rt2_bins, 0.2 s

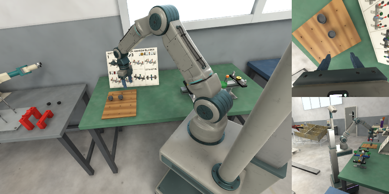R 618 -22 942, 0 -1 -100, 30 -96 0, 63. Base. Camera -33 451 1451, 56 -54 -63, -74 -66 -9

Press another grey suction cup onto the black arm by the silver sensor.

0 152 152 111 128 128 128 108 128 128 128
